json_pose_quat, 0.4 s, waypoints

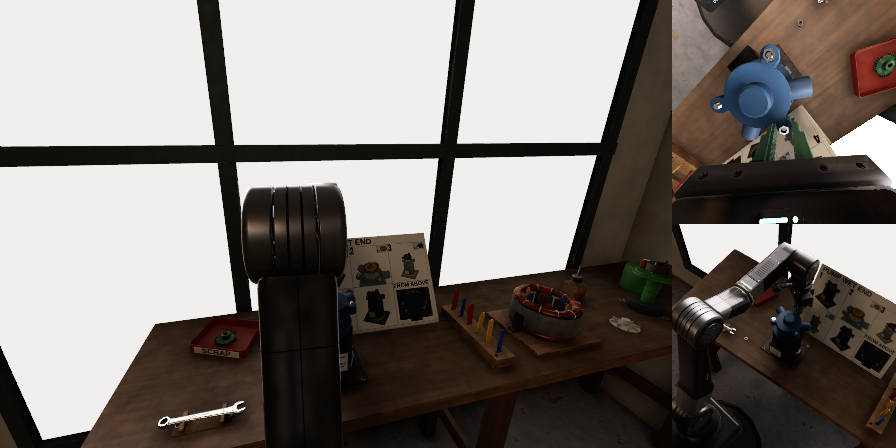R 565 -43 985, 0 0 -100, 46 89 0, 21. Base. Camera -76 -9 1350, 95 -9 -30, -10 -100 0
{"arm": {"position": [0.565, -0.043, 0.985], "rotation": [0.001, -0.238, -0.971, 0.000], "gripper": 0.021}, "base": [0.000, 0.000, 0.000]}

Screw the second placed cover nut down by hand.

{"arm": {"rotation": [0.001, -0.247, -0.969, 0.000], "gripper": 0.000}}
